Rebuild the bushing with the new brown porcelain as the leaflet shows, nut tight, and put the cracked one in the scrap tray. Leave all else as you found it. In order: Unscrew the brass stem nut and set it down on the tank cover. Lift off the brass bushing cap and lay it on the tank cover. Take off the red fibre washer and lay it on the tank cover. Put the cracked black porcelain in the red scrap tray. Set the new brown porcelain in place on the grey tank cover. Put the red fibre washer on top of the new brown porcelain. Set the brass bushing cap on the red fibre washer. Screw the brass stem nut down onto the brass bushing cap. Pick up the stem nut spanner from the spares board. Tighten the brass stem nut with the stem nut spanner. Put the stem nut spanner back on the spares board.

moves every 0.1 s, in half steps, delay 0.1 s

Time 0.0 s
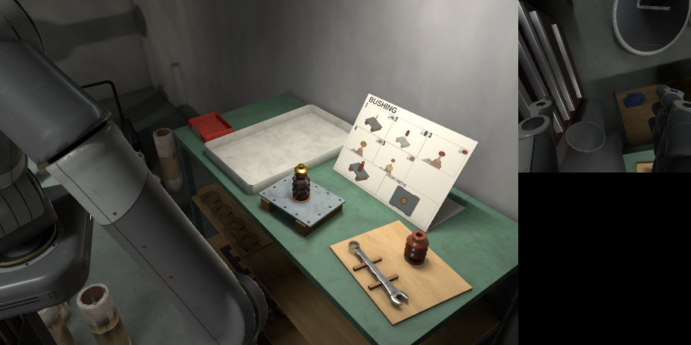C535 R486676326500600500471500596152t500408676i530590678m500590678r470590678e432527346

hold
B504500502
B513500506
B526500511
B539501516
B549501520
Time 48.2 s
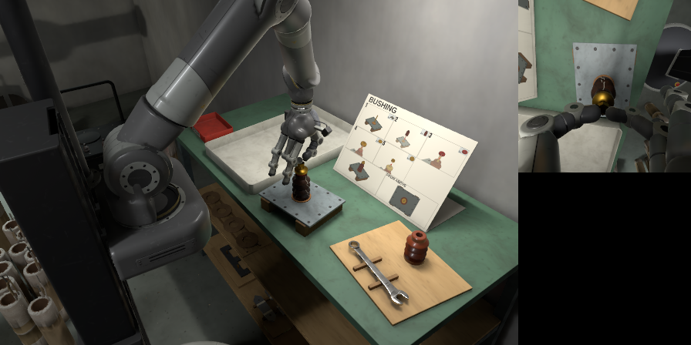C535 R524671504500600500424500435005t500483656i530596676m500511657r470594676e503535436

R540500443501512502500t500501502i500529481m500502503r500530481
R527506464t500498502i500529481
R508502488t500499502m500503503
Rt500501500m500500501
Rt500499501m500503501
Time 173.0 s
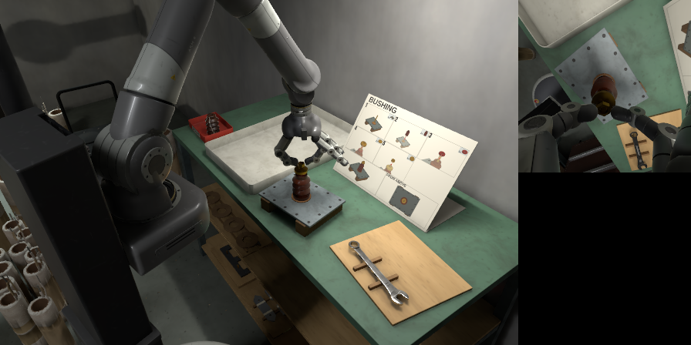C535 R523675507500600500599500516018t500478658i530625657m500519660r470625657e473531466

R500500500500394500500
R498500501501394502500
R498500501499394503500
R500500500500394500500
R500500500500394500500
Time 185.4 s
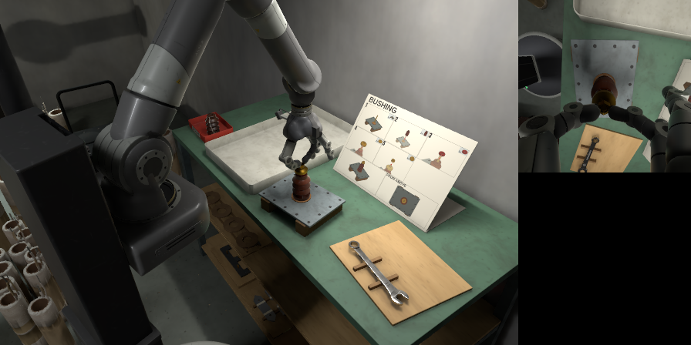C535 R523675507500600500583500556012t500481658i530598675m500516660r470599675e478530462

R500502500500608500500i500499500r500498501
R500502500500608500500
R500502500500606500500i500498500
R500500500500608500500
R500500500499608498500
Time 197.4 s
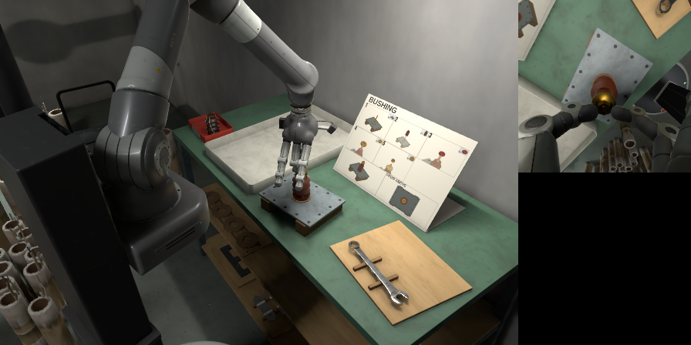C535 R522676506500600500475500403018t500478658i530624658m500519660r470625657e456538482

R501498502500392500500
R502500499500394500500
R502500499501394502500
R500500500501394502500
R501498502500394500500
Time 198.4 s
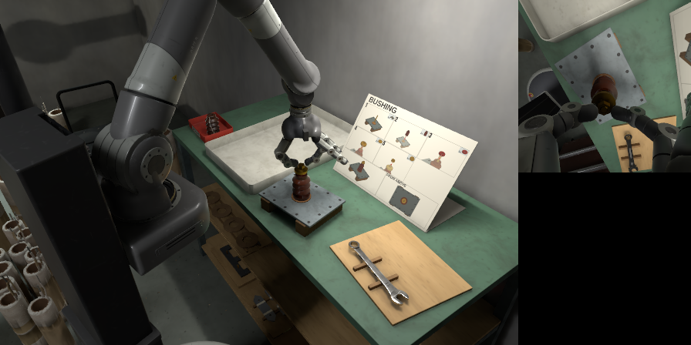C535 R523676507501600500599499516018t500478658i530624657m500519660r470625657e475531465

R500500500500394500500
R500500500500394500500
R498500501500394500500
R498500501500394500500
R499500498500394500500
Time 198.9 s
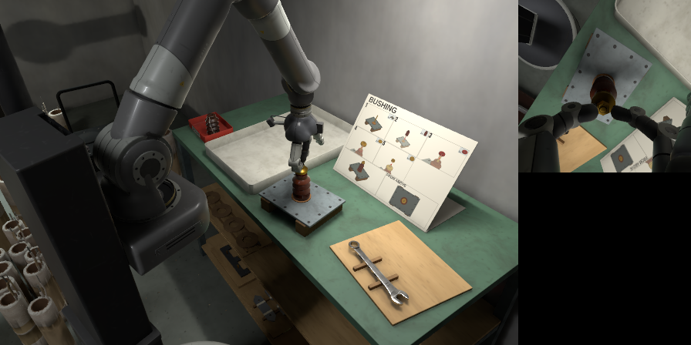C535 R523676507500600500535500594018t500478658i530624657m500519660r470625657e483531457

R499500498500394500500
R498500501498394501500t500500499
R498500501500392500500
R500500500500392500500
R499500496500394500500
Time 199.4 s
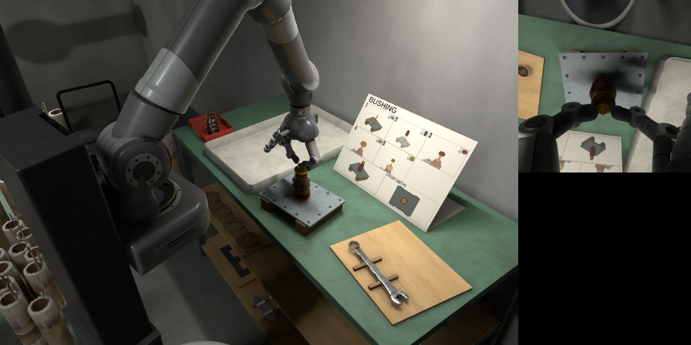C535 R522676507500600500429500570018t500478658i530624657m500519660r470625657e491532450

R499500498500394500500
R500500500500394500500
R500500500500418500500
R500500500500462500500
hold
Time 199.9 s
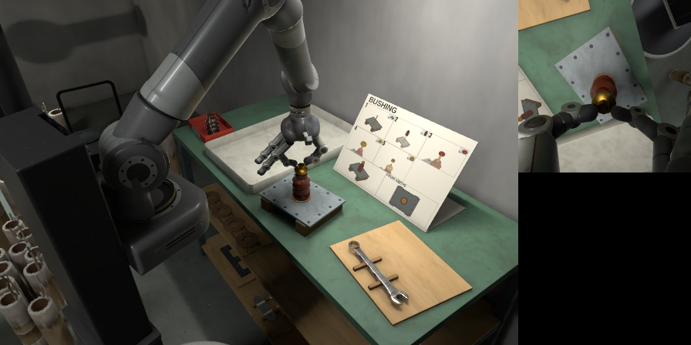C535 R522676507500600500402500481018t500478658i530624657m500519660r470625657e498535443

R500500500
hold
Rt500505500m500495500
hold
Rm500495499
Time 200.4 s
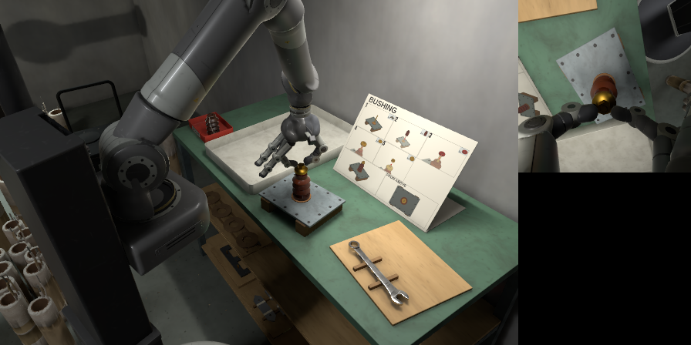C535 R522676507500600500402500478018t500478658i530624657m500519660r470625657e498535443

Rt500499500m500494500
Rt500501499m500497498
Rt500503498i500495504m500495497r500497503
Rt500505497i500493506m500493496r500492507
Ri500492506r500491507
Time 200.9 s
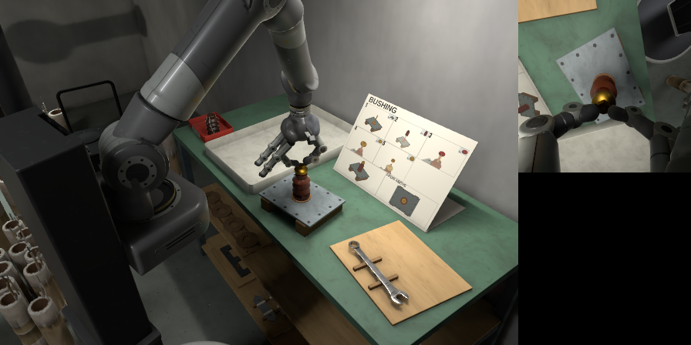C535 R522676507500600500402500478011t500480658i530623658m500515660r470624657e498535443

R500500500500524500500t500506497i500492506m500492496r500491507
R500502500500566500500i500492506r500492506
R500502500500594500500i500492505r500492505
R502502499500602500500i500492505r500492505
R502502499500602500500i500492505r500493505
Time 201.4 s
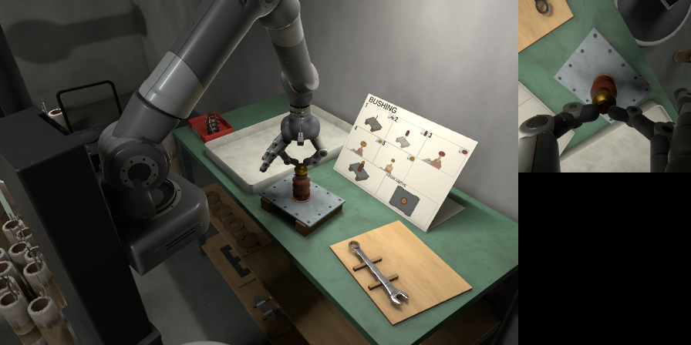C535 R522676507500600500402500521011t500480658i530611668m500515660r470611668e495533446

R500502500500602500500i500492505r500492505
R499502498500602500500i500492504r500495503
R499502498500602500500t500505497i500493504r500501499
R499502498500602500500i500494503r500501499
R500502500500602500500r500499500
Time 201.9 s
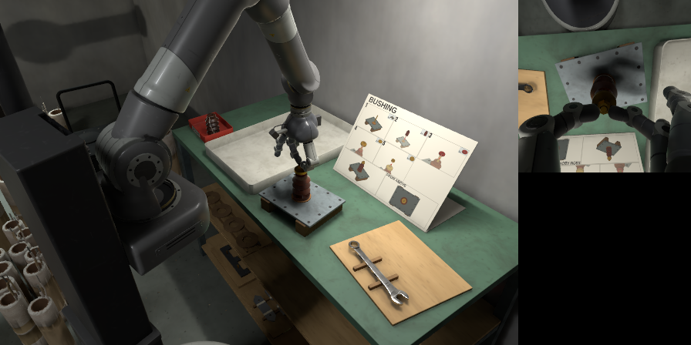C535 R523676507500600500465500594011t500481658i530599674m500515660r470602674e488531453

R500502500500602500500
R498502501500602500500r500496502
R498502501500602500500
R498502501500602500500r500496502
R498502501500602500500
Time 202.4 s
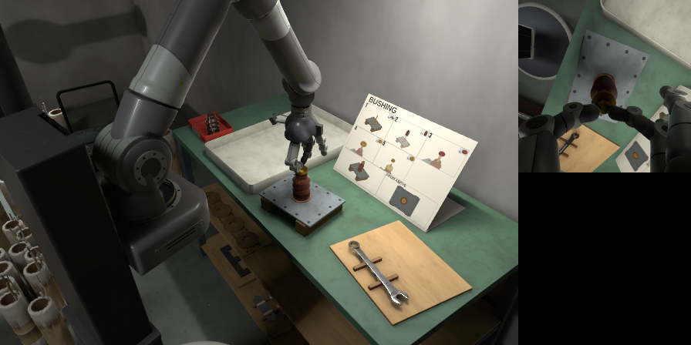C535 R523676507500600500560500580011t500481658i530595676m500515660r470599674e481531460

R498502501500600500500
R498502501500600500500
R498502501500602500500
R498502501500602500500r500498500
R498502501500602500500
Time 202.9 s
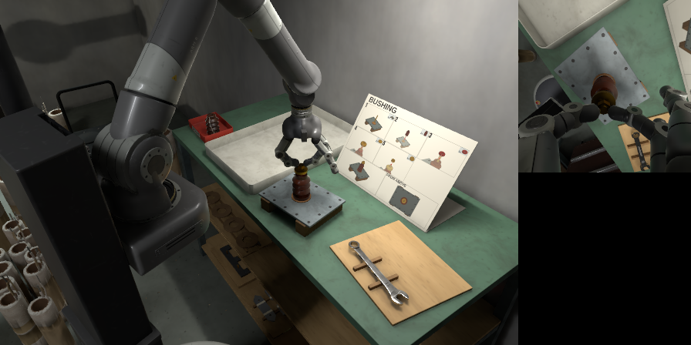C535 R523676506500600500600500494011t500481658i530595676m500515660r470597676e473531467

R498502501500602500500
R498502501498602501500
R498502501498600501500
R500502500499602498500
R500502500499602498500
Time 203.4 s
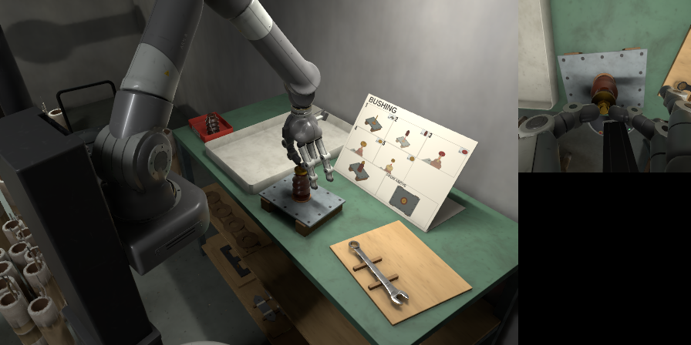C535 R523676506500600500549500413011t500481658i530595676m500515660r470595676e464534475

R500502500500602500500
R500502500500602500500
R500502500500602500500
R500502500500600500500
R502502499498600501500
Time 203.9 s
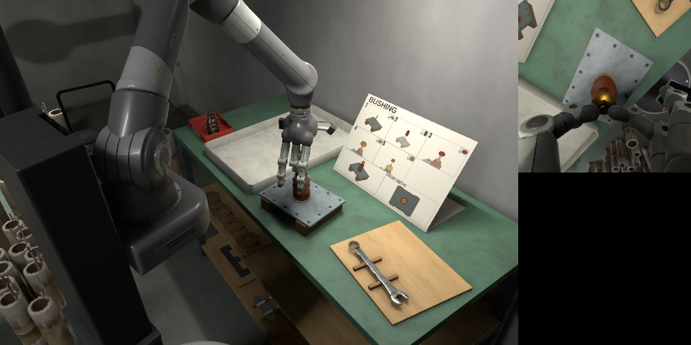C535 R522676506500600501453501412011t500480658i530595676m500515660r470595676e454539484

R502502499498602501500
R502502499500602500500
R502502499500578500500
R502502499500536500500
hold
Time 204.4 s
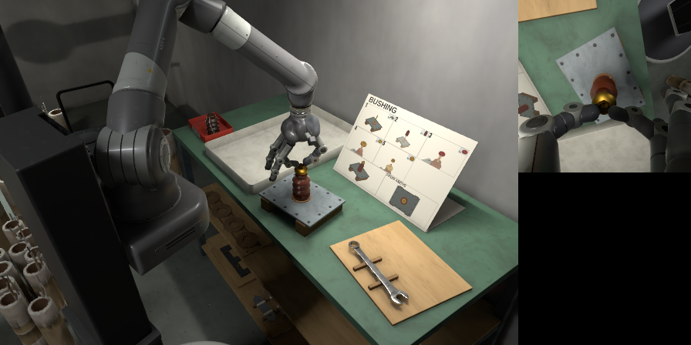C535 R522676507500600500401500483011t500481658i530595676m500515660r470595676e444548493

hold
Rt500504498m500494497
R499500498t500501499m500498499
Rt500499500m500501500
Rt500498500m500502500
Rt500496500m500504500
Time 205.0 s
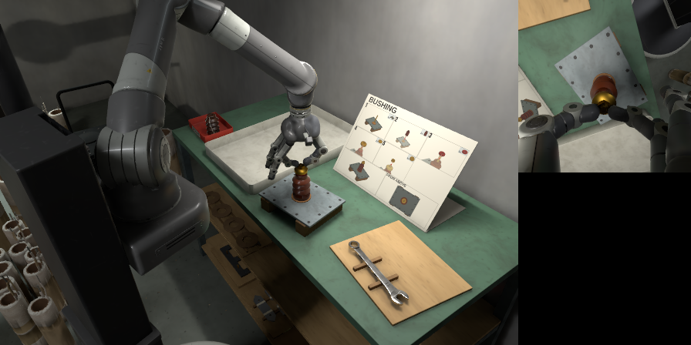C535 R522676507500600500401500487012t500480658i530595676m500515660r470595676e444548493

R500502500t500492500i500510495m500509500r500510495
Ri500517491m500509500r500519489
R500500500i500519489m500506500r500520488
Ri500515490r500517488
Ri500510492r500512491
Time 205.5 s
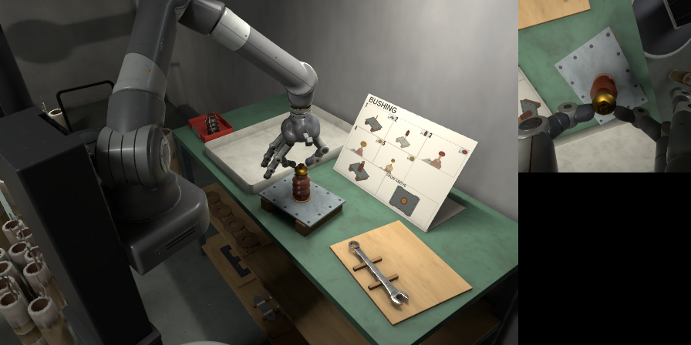C535 R522676507500600500401500486029t500473658i530611668m500525660r470611667e444549493

Ri500507494r500507495
Ri500505496r500504497
R500496500i500508493r500502499
R500482500i500505496r500501499
R500468500i500503497
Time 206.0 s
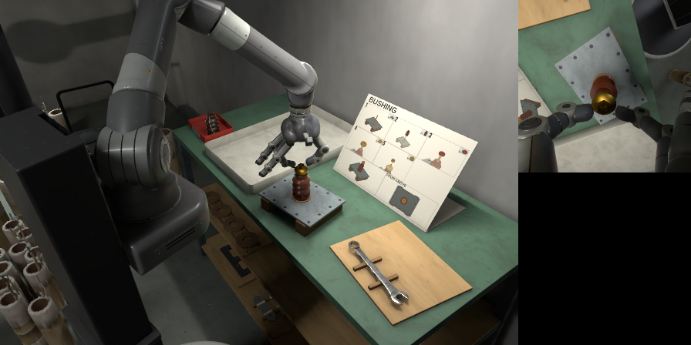C535 R522676507500600500401500486030t500472658i530622660m500525660r470624658e444548493

R499462498e484486491
R499464498i500501499e478498498
R500478500e484502502
R501494502e494502502
hold
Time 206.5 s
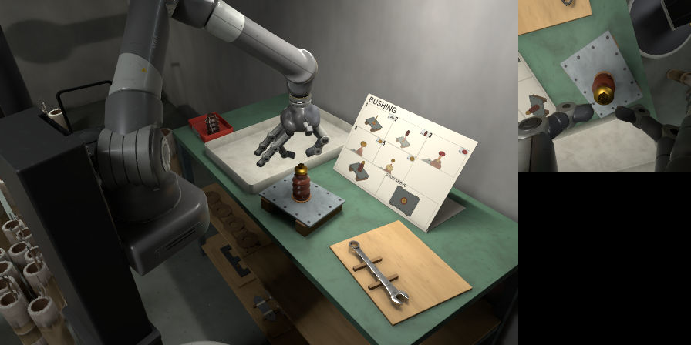C535 R522668507500600500401500486030t500472658i530625657m500525660r470624657e440546491

hold
hold
Rt500493508i500495504m500508507r500496504
Rt500476518i500484512m500528517r500485511
Rt500452519i500474517m500550518r500475517
Rt500450511i500472516m500554509r500472516
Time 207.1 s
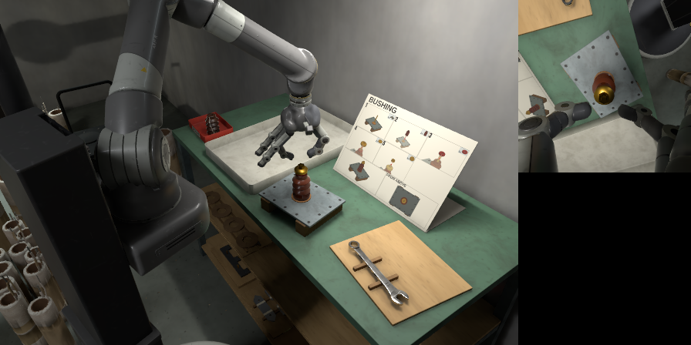C535 R522668507500600500401500486049t500464666i530619662m500536669r470620661e440546491

Rt500462502i500480510r500480510
Rt500477497i500490505
Rt500488497m500505499
hold
R499496498t500503499i500495500m500496499r500494500
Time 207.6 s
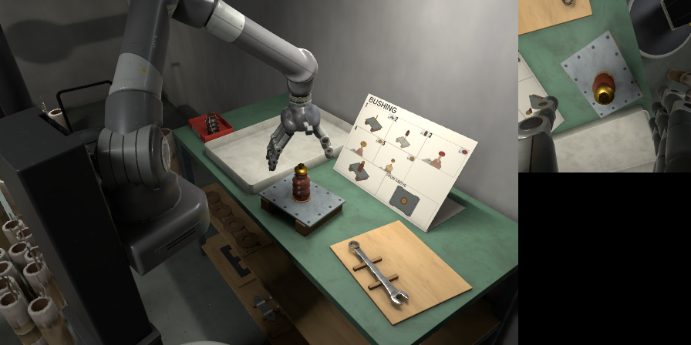C535 R522668507500600500401500486152t500410677i530591678m500590678r470591678e440546491

R502480495500498500500t500512500i500488500m500488500r500487501
R509468486500496500500t500512500i500488500m500489500r500488500
R526476457500492500500t500510500i500489500m500489500r500488500
R543492429500492500500t500507500i500489500m500489500r500489500
R552502415500492500500t500506500i500489500m500489500r500489500
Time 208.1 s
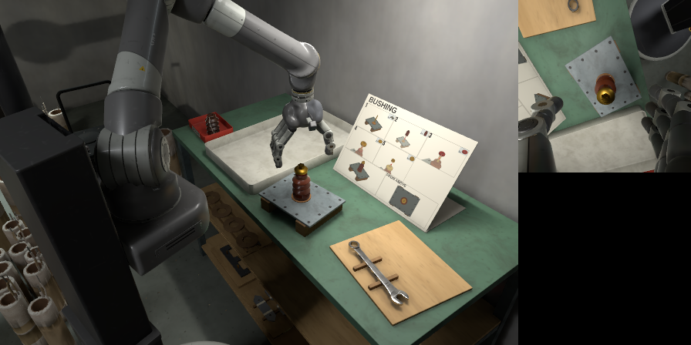C535 R525663502500600500401501483133t500421676i530577678m500577678r470576678e441542488

R555506410500490500500t500506500i500489500m500489500r500489500
R555506410498492501500t500507499i500489500m500489500r500489500
R555506410500492500500t500508499i500489500m500489500r500489500
R555506410500492500500t500508499i500489500m500489500r500488500
R555506410500492500500t500509500i500489500m500489500r500488500
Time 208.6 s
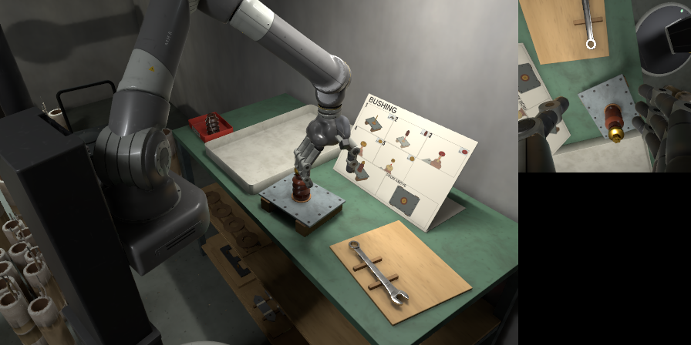C535 R540664478500600500403500474106t500430676i530560678m500559678r470559678e459540483

R554506412499492498500t500510500i500488500m500488500r500488500
R553506410499492498500t500511500i500488500m500488500r500488500
R553510410500492500500t500511500i500488500m500488500r500488500
R552520413500492500500t500510500i500488500m500488500r500488500
R547540423499492498500t500511500i500488500m500488500r500488500
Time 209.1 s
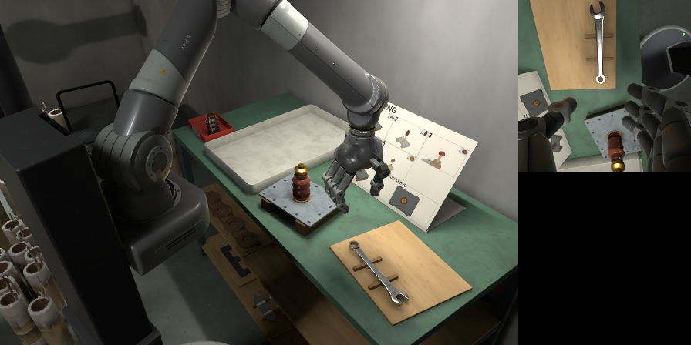C535 R554666455500600500405500467078t500442676i530544678m500544678r470542678e478541475

R538560438499494498500t500512500i500489500m500489500r500494500
R526578457t500512500i500494500m500494500r500494500
R514590475499498498500t500512500i500496500m500496500
R505592491t500512500
R500588500t500501500
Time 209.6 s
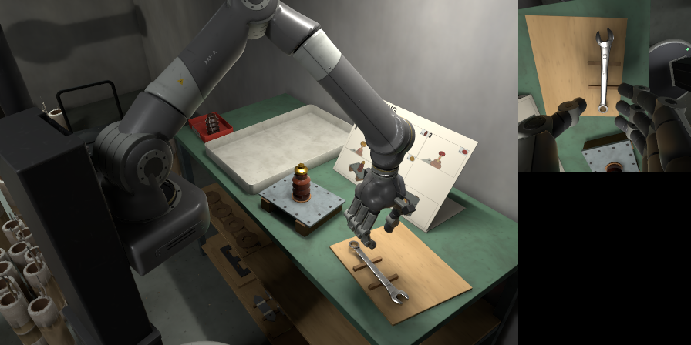C535 R565684438499600500408499462045t500460676i530529678m500529678r470528678e496553470

R499570503t500503499i500497499m500497499r500498499
R498548501t500502500i500500499m500500499r500500499
R498524501t500505499i500499499m500499499r500499499
Rt500507499i500498500m500498500r500498500
R499500503t500508498i500497500m500497500r500497500
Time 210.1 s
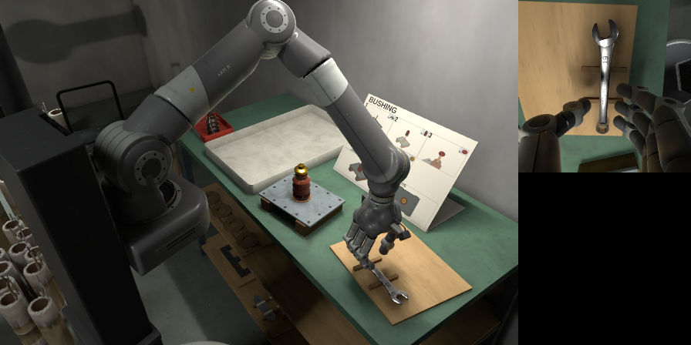C535 R565701438500600500408500462037t500466676i530527677m500526677r470527677e502563470

Rt500502501i500502501m500502501r500501501
Rt500500501
hold
R500508500t500499500m500502500r500502500
R500524500t500499500i500501500
